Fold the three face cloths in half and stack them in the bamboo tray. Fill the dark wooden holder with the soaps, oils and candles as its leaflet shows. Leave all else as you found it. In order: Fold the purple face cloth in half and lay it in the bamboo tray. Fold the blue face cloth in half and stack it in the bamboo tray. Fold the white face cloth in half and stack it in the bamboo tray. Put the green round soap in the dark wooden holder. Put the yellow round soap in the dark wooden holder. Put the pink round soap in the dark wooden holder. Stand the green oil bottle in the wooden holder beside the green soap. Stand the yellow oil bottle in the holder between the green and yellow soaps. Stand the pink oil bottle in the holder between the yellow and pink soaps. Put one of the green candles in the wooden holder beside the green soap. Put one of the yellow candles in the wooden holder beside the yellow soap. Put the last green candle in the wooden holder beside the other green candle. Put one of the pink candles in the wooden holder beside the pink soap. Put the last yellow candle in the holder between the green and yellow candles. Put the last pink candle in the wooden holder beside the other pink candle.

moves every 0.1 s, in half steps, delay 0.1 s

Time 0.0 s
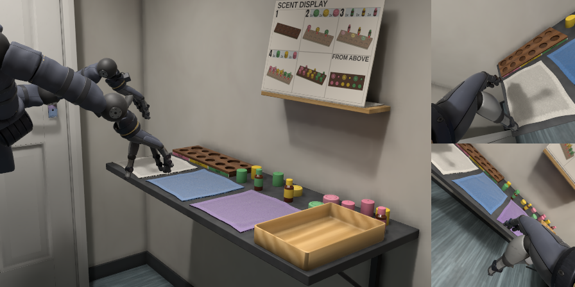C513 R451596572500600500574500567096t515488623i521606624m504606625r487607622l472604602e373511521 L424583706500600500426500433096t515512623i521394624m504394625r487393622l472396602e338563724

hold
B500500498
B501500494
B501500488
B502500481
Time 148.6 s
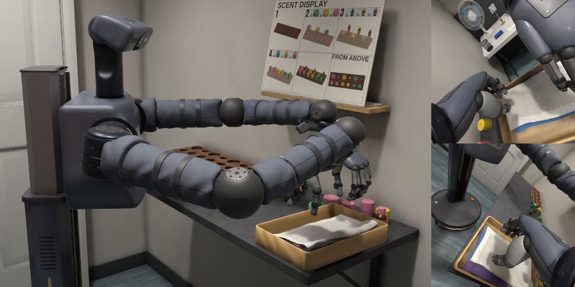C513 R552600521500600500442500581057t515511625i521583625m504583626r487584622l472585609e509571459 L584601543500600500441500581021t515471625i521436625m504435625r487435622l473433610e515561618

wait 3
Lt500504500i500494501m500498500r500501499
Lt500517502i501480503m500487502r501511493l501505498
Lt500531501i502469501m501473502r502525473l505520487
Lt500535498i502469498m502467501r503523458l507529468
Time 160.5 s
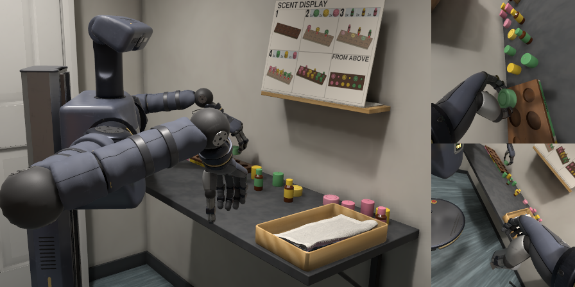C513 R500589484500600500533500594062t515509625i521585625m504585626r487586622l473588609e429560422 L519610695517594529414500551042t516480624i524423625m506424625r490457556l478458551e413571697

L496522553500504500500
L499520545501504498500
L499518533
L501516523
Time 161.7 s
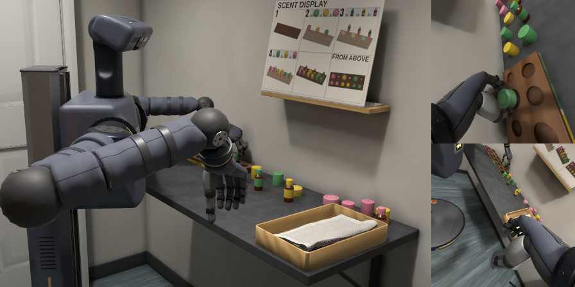C513 R500589484500600500533500594062t515509625i521585625m504585626r487586622l473588609e429560422 L520619707518594529415500553042t516480624i524423625m506424625r490457556l478458551e415571697

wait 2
L501502498t499487498
L501504498
L498504499
L498506499
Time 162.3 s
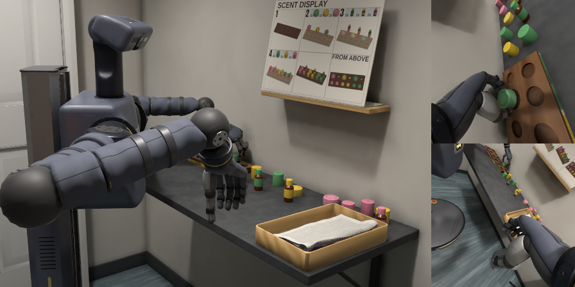C513 R500589484500600500533500594062t515509625i521585625m504585626r487586622l473588609e429560422 L521619707518594529416500553042t515480624i524423625m506423625r490457556l478458551e415571697

L500506500
L500504500
L500504500
L500506500
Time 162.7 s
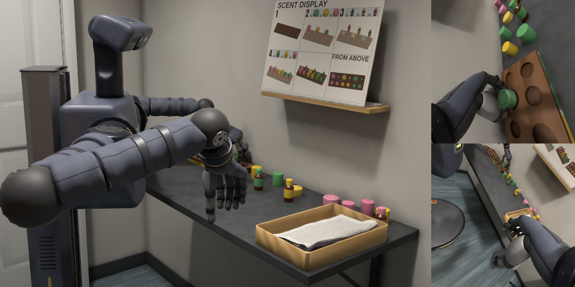C513 R500589484500600500533500594062t515509625i521585625m504585626r487586622l473588609e429560422 L521621707518594529416500554042t514480624i524423625m506423625r490457556l478458551e415571697

L500504500
L500504500
L500504500
L500506500t502487498
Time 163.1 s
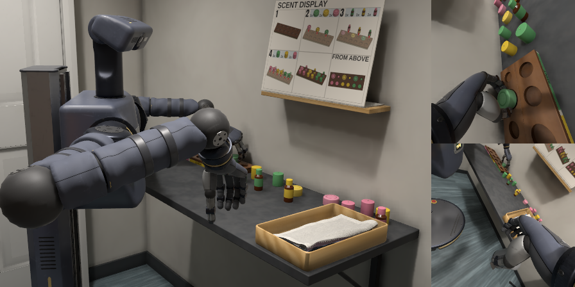C513 R500589484500600500533500594062t515509625i521585625m504585626r487586622l473588609e429560422 L521622707518594529416500554042t514480624i524424625m506424625r490457556l478458551e415571697

R500500500
L502506501
hold
L501504503
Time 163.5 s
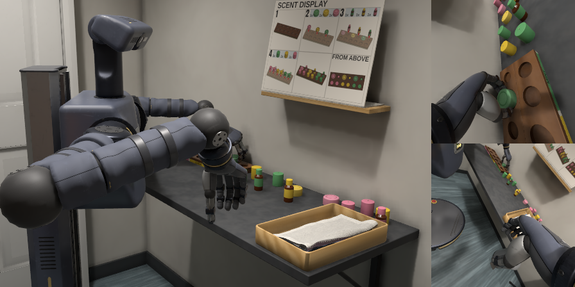C513 R500589483500600500533500594062t515509625i521585625m504585626r487586622l473588609e429560422 L521622707518594529416500554042t516480624i524424625m506424625r490457556l478458551e415571697

L501504503
hold
hold
Lt499486497
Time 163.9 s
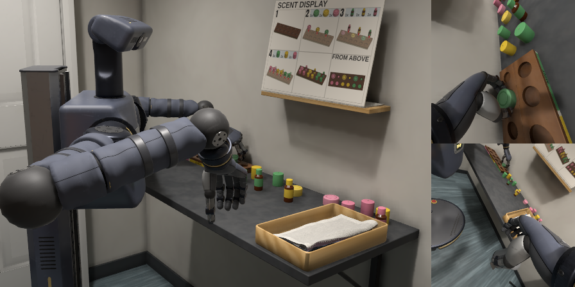C513 R500589483500600500533500594062t515509625i521585625m504585626r487586622l473588609e429560422 L521622707518594529416500554042t516480624i524424625m506424625r490457556l478458551e415571697

L499502502
L499500502
L500498500
L498496499
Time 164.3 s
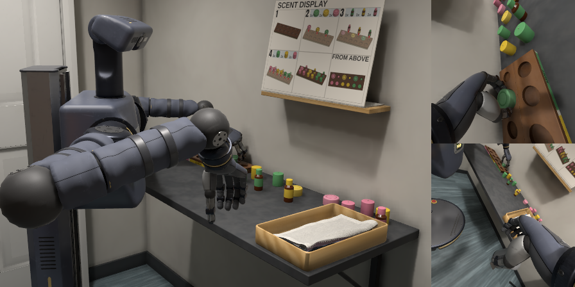C513 R500589484500600500533500594062t515509625i521585625m504585626r487586622l473588609e429560422 L520622707518594529415500553042t515480624i524424625m506424625r490457556l478458551e415571697

hold
hold
hold
L501502498
hold
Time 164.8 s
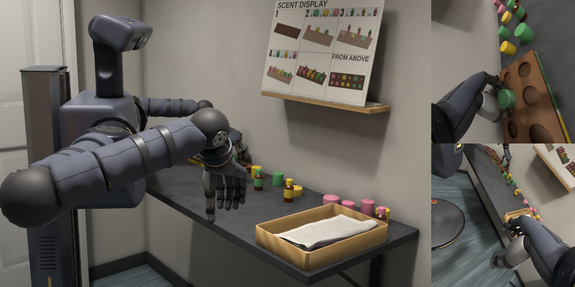C513 R500589484500600500533500594062t515509625i521585625m504585626r487586622l473588609e429560422 L520622707518594529415500553042t514480624i524424625m506424625r490457556l478458551e415571697

L500502500t502487498
hold
L500502500
hold
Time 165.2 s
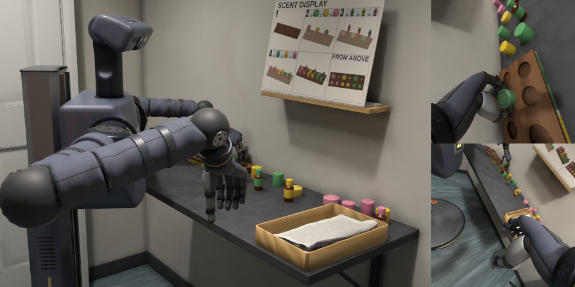C513 R500589484500600500533500594062t515509625i521585625m504585626r487586622l473588609e429560422 L520622707518594529416500554042t515480624i524424625m506424625r490457556l478458551e415571697

hold
Lt500493499i500503499m500503499
Lt499500500i501500500m500500501
Lt500501500i500498500m500498500
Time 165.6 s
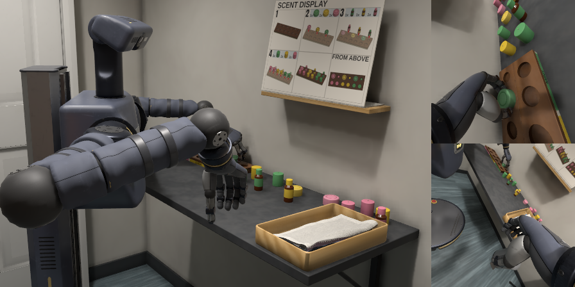C513 R500589484500600500533500594062t515509625i521585625m504585626r487586622l473588609e429560422 L520622707518594529416500553043t515481625i524423625m506423625r490457556l478458551e415571697

Lt500502500i500498500m500498500
Li500498500
L500502500m500499500
Lt500502500i500496501m500499500
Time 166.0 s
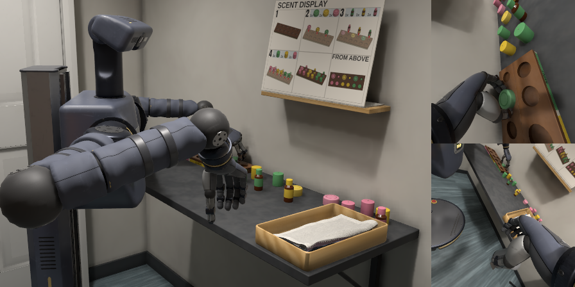C513 R500589484500600500533500594062t515509625i521585625m504585626r487586622l473588609e429560422 L520622707518594529416500553049t515484625i523421626m506421625r490457556l478458551e415571697

Li500495501
L500500500
Li501495500
Lt500503500i501495500m500498500r500501502l500501501
Li501495500r500502506l501502506
Lr500501504l500501504
Lr500503504l500501503
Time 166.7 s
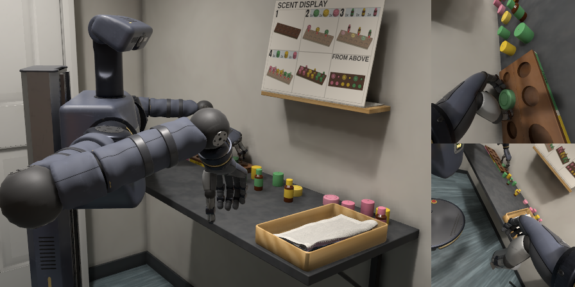C513 R500589484500600500533500594062t515509625i521585625m504585626r487586622l473588609e429560422 L520622707518594529416500553054t515487625i524416626m506419625r490459560l479460554e415571697

Lt500502500i500497499m500498500r500502504l501502503
L502500501l501502503
hold
L500498500i500502500r500500502l500500501
